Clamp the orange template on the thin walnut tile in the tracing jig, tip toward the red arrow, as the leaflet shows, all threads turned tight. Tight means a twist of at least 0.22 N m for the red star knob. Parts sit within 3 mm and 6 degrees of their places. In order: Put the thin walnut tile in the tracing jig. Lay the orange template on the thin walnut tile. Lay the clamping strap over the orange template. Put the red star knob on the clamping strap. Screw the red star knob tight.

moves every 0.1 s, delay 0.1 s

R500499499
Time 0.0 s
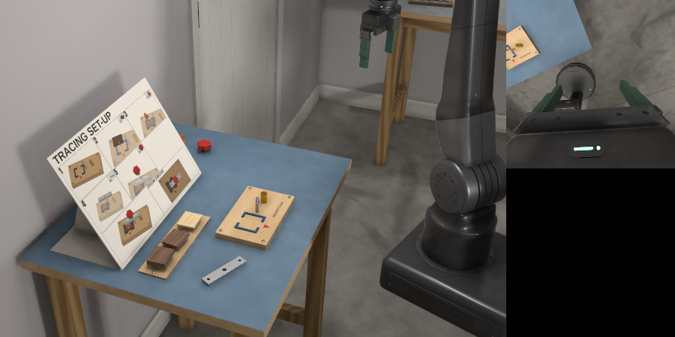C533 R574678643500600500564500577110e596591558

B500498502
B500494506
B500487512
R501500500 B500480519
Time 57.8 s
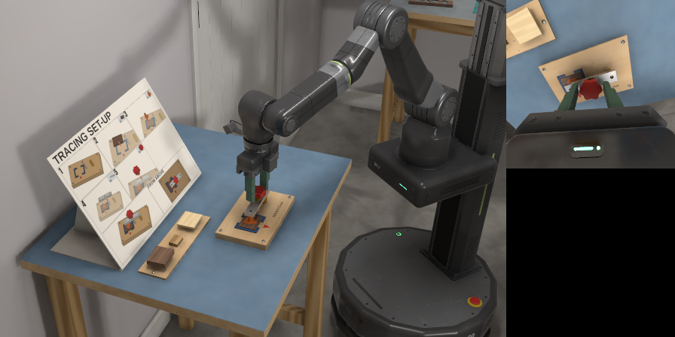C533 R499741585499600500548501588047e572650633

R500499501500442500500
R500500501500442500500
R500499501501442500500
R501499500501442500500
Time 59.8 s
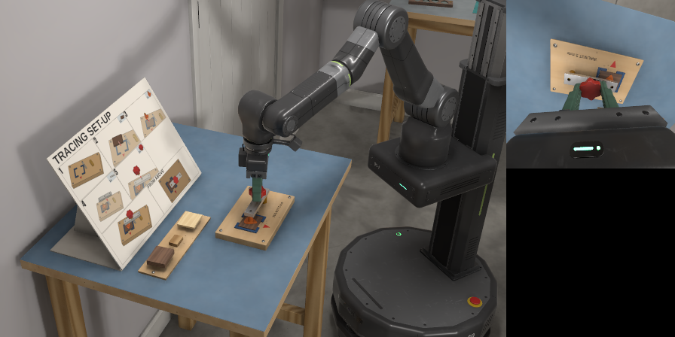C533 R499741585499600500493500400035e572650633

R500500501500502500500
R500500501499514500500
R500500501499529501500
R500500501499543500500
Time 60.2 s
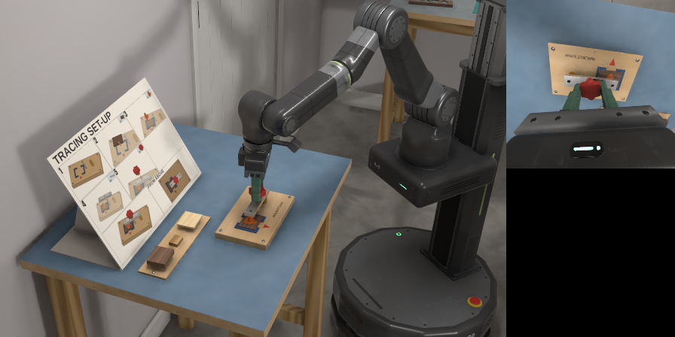C533 R499741585499600500479500402035e572650633

R501500501499553500500
R501500501499557501500
R501500501499558501500
R500500501499558501500
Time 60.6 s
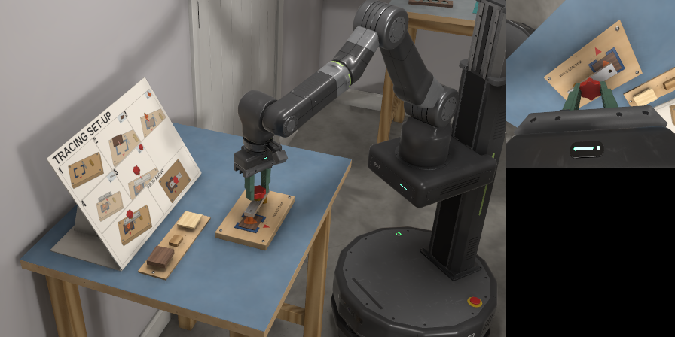C533 R499741585499600500416500445035e572650633

R500500501499558501500
R500500501499558501500
R500500501499558501500
R501500501499558501500
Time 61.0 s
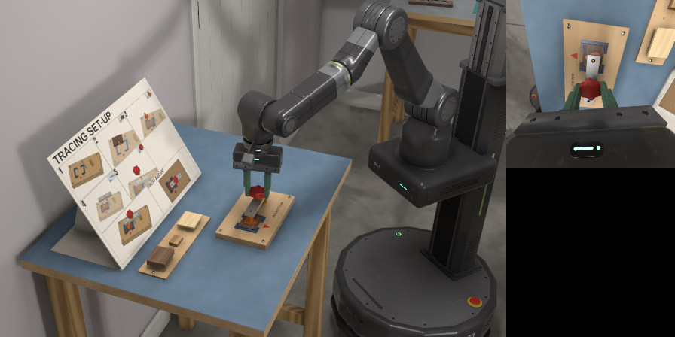C533 R499741585500600501404500527035e572650633

R501500501499558501500
R501500501499558501500
R501500501499558501500
R501500501499558501500
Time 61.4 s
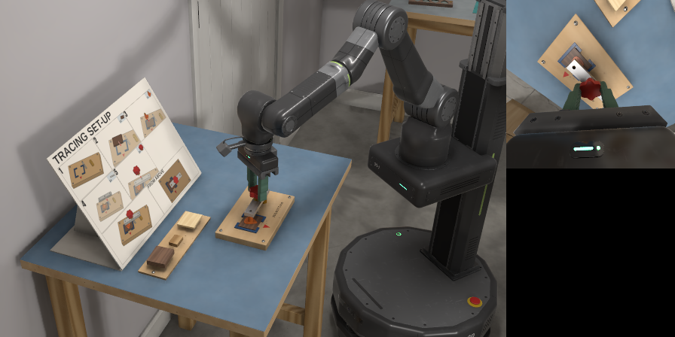C533 R499741585500600500458500591035e572650633

R501500501499558501500
R501500501499558501500
R501500501499558501500
R501500501499558501500
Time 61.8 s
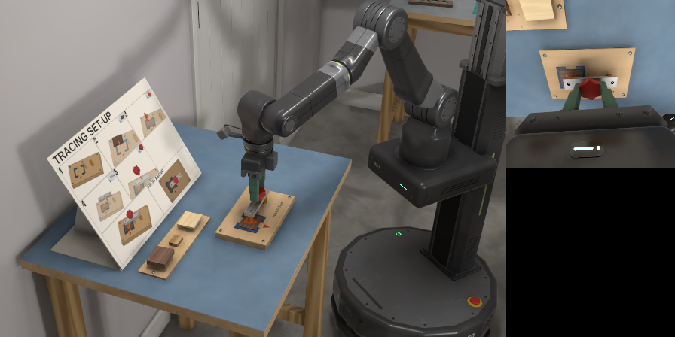C533 R499741585500600500541500591035e572650633

R501500501499558501500
R501500501499558501500
R501500501499558501500
R501500501499558501500
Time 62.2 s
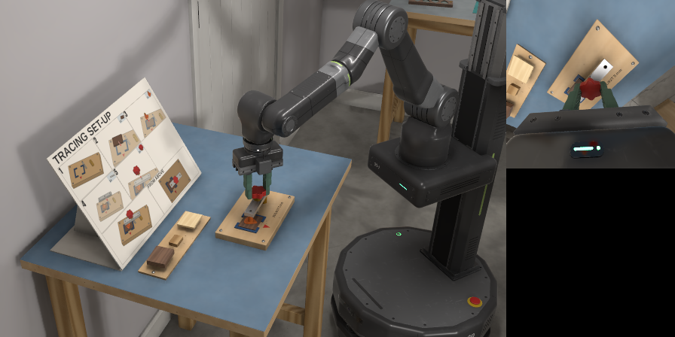C533 R499741585500600500596500529035e572650633

R501500501499556501500
R500500501500549501500
R500500501500538501500
R500500501500521501500
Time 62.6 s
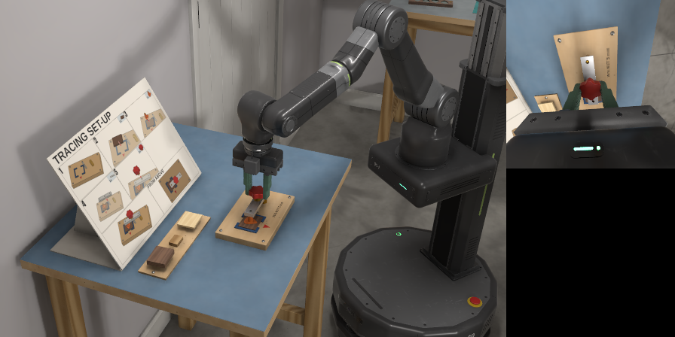C533 R499741585500600500589500455035e572650633

R500500501500507501500
hold
R501500501500500501500
hold
R500500501500500501512
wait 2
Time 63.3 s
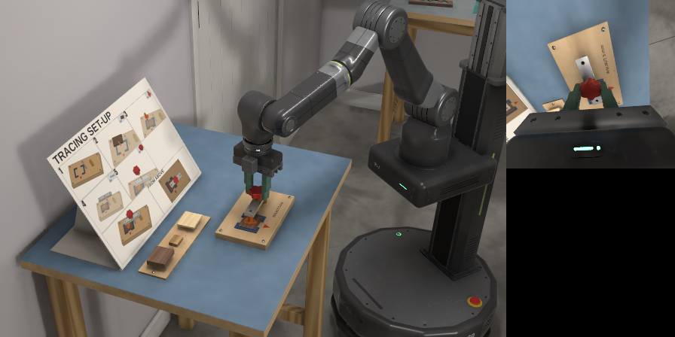C533 R499741585500600500583500444035e572650633

hold
hold
hold
R501498500500497501500
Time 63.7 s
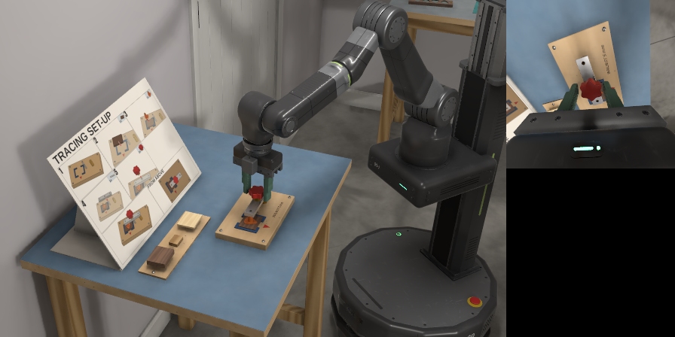C533 R499741585499600500583501444047e572650633

R501499500500485500500
R501499501500471500500
R500499501500457500500
R500499501500448500500
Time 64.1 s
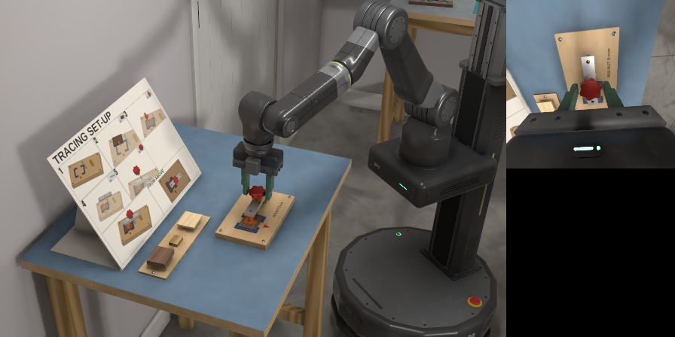C533 R499741585499600500596501471047e572650633

R500499501500443500500
R501499501501442500500
R501499501501442500500
R501500501500442500500
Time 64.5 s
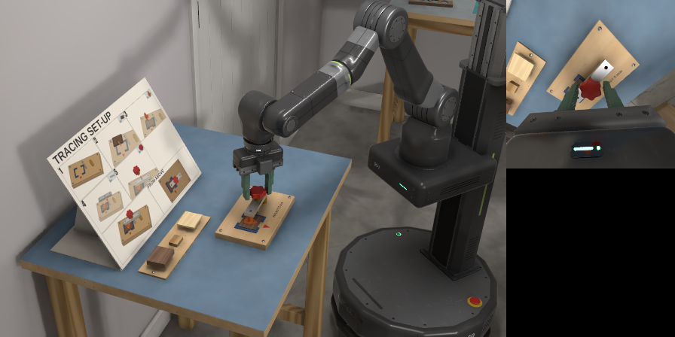C533 R499741585499600500586501551047e572650633

R500499501500442500500
R500499501500442500500
R501499500501442500500
R501499501501442500500
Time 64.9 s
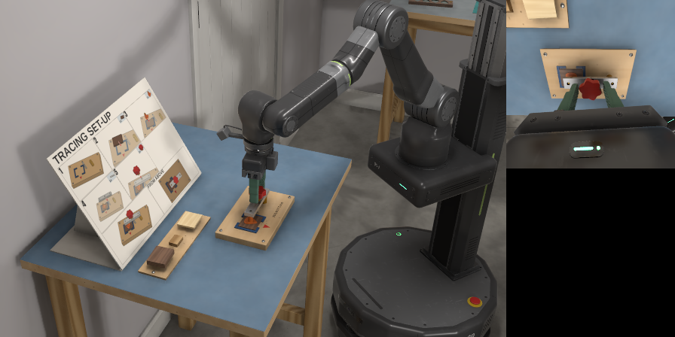C533 R499741585499600500506500600047e572650633

R501499501500442500500
R500499501500442500500
R500499501501442500500
R501500501501442500500
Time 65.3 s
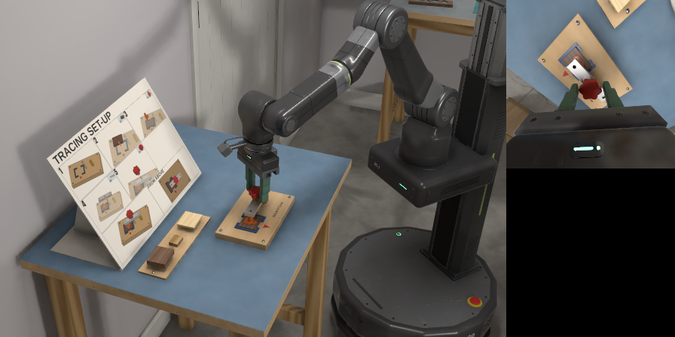C533 R499741585499600500429500570047e572650633

R501500501500442500500
R501499501500442500500
R500499501500442501500
R500499500500442501500
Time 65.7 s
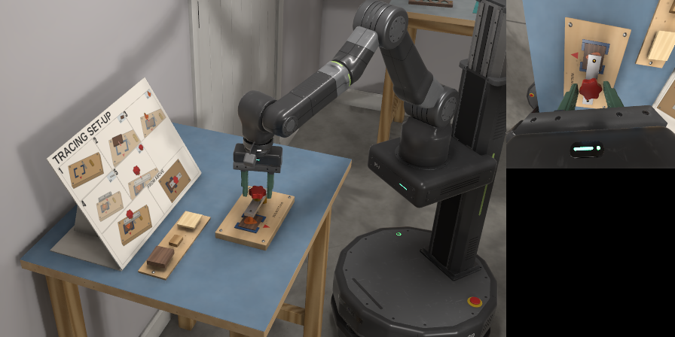C533 R499741585499600500400499502047e572650633

R501499501501442500500
R501499501501442500500
R501499501500442500500
R500499501500444500500
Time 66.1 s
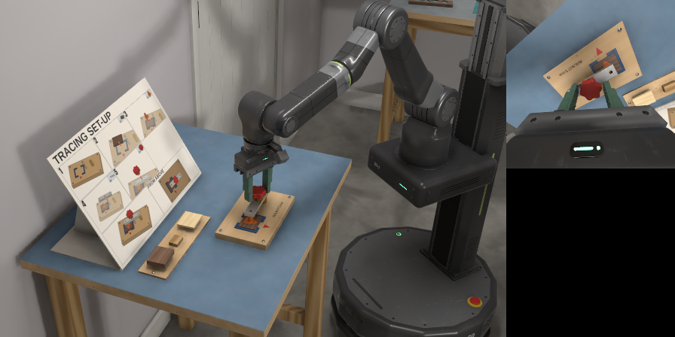C533 R499741585499600500433500426047e572650633

R500499501500452501500
R501499501500463501480
R501499501500479500500
hold
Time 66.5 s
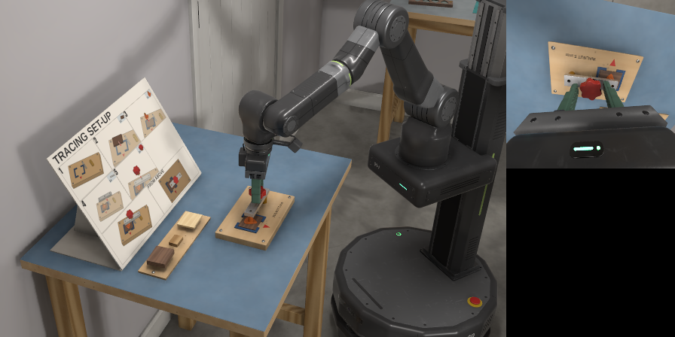C533 R499741585499600500490500400047e572649633

R500500500500499500500
hold
R501499501
R501499501500502500500
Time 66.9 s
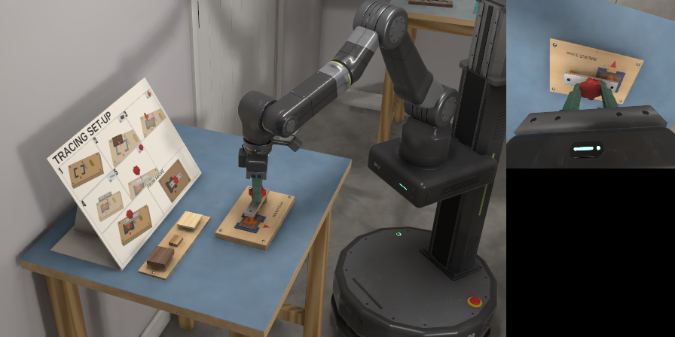C533 R499741585499600500493500400035e572650633

R501499501500514500500
R501499501500529500500
R501499501500543500500
R501499501499553500500
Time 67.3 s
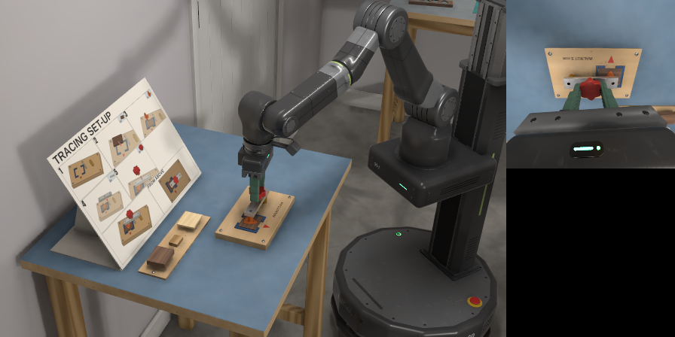C533 R499741585499600500465500406035e572650633

R501499501499557500500
R501499501499558500500
R501499501499558500500
R501499501499558500500
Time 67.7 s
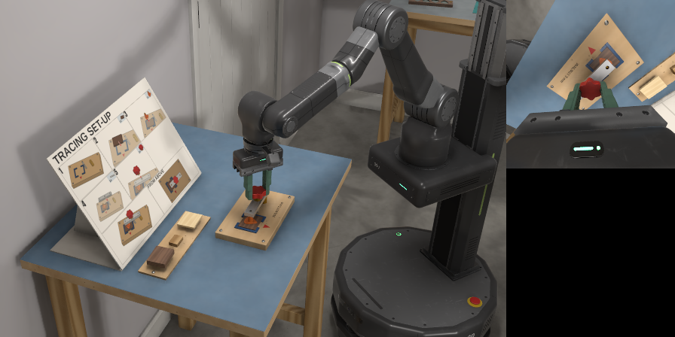C533 R499741585499600501407500464035e572650633

R501499501499558501500
R501499501499558501500
R500499501499559501500
R500499501499559501500
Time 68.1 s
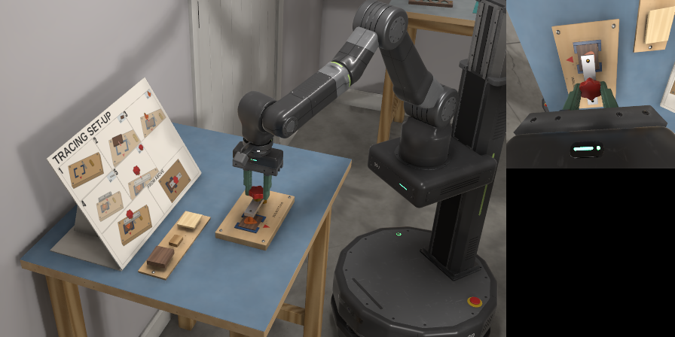C533 R499741585500600501412500547035e572650633

R500499501499558501500
R500499501499558501500
R500499501499558501500
R500499501499558502500
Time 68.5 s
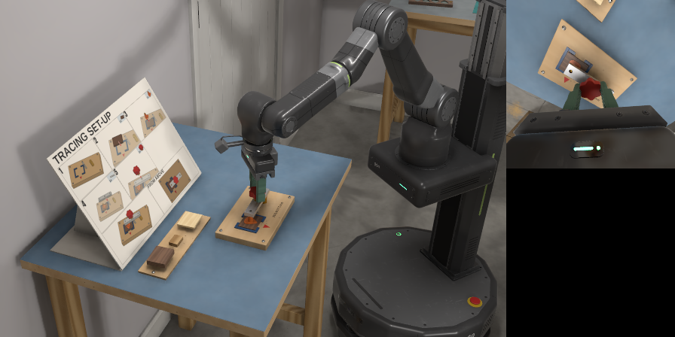C533 R499741585500600501478500598035e572650633

R500499501499558502500
R500499501499558501500
R500499501499558501500
R500499501499558501500
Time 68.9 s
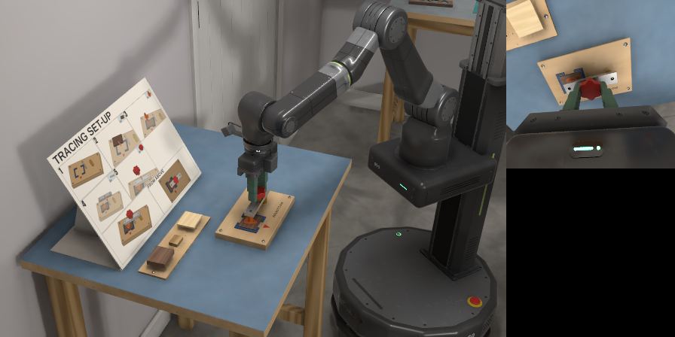C533 R499741585500600500559500580035e572650633

R500499501499558501500
R500499501499558501500
R500499501499558501500
R500499501499557501500
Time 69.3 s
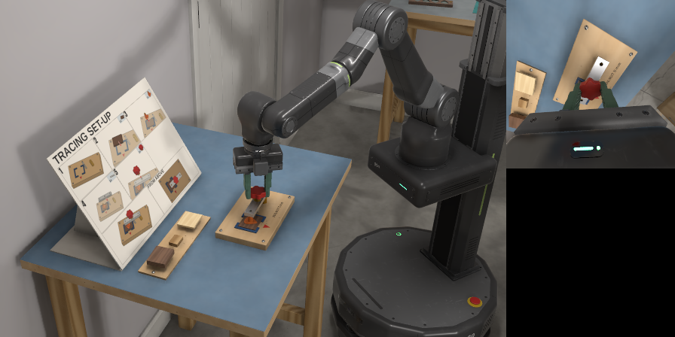C533 R499741585500600500600500508035e572650633

R501499501499549501500
R501499501499538501500
R501499501500521501500
R501499501500507501500
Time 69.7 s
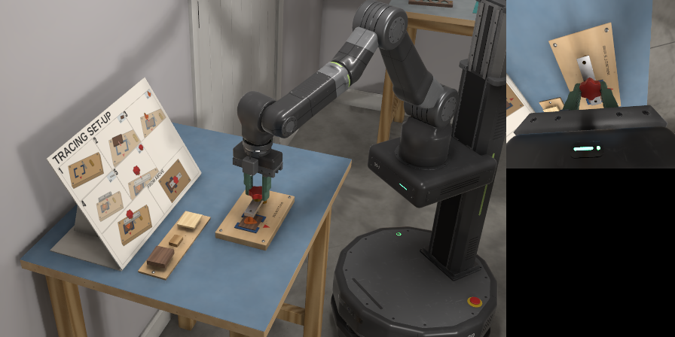C533 R499742585500600500584500446035e572650633

hold
R501499501500500501490
R501499501500500501512
hold
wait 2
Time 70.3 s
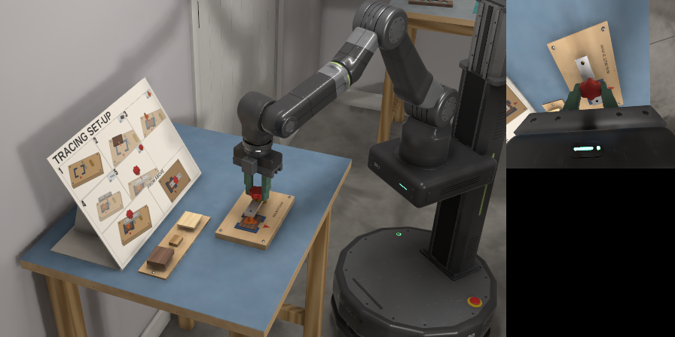C533 R499742585500600500583500444041e572650633

R500499501500497501500
R500500501500486501500
R500499501500471500500
R500499501500457500500
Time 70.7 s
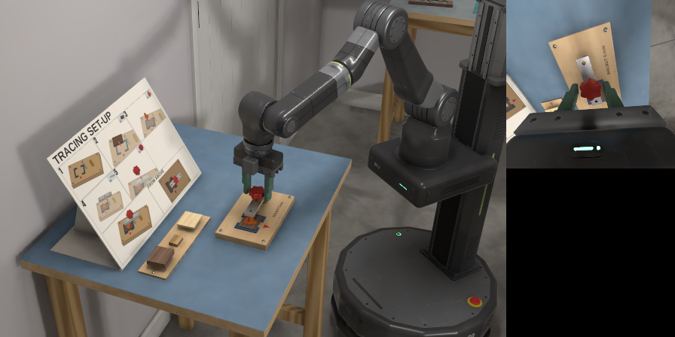C533 R499742585499600500590501456047e572650633

R500499501500447500500
R501499501500443500500
R501499500501442500500
R501500501501442500500
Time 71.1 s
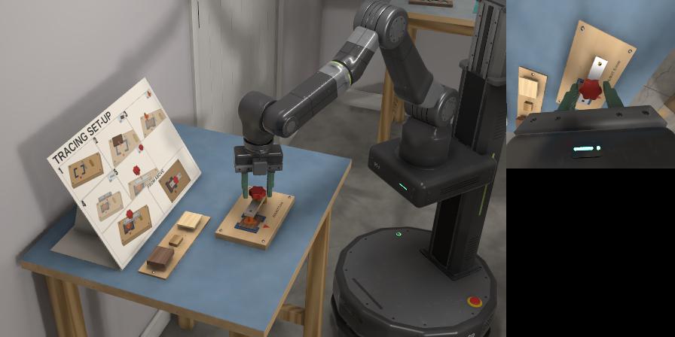C533 R499741585499600500598501521047e572650633

R500500501500442500500
R500499501500442500500
R501499501500442500500
R501499500501442500500
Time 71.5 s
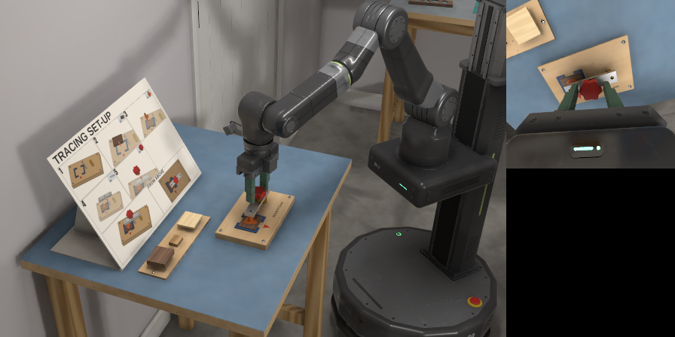C533 R499742585499600500548501588047e572650633

R500499501501442500500
R500499501501442500500
R501499501500442500500
R501499501500442500500
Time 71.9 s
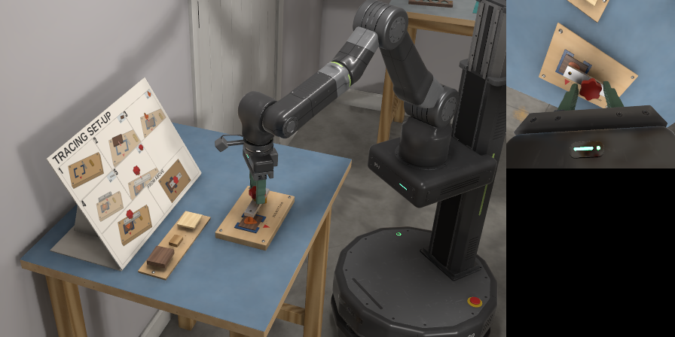C533 R499742585499600500465500594047e572650633

R501499501500442500500
R500499501501442500500
R500499501501442501500
R501500500500442500500
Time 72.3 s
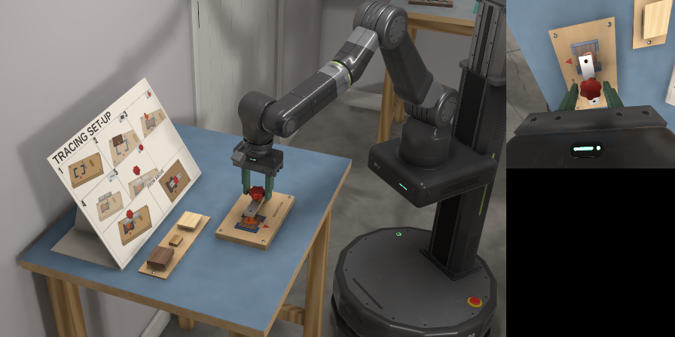C533 R499741585499600500406499534047e572650633

R501499501500442500500
R500499501501443500500
R501499501501443501500
R501499500500442500500
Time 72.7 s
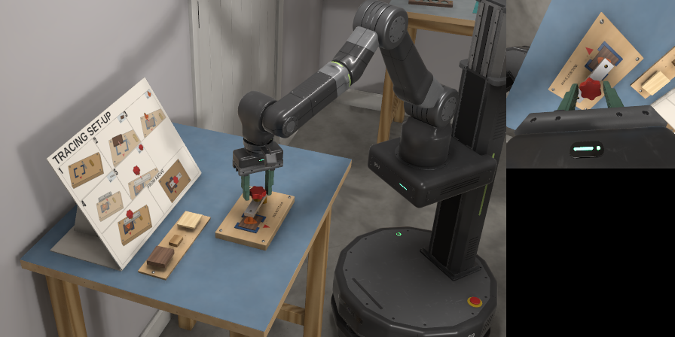C533 R499741585499600500412499452047e572650633

R501499501500443500500
R500499501500451500500
R500499501500463500480
R500499501500479500500
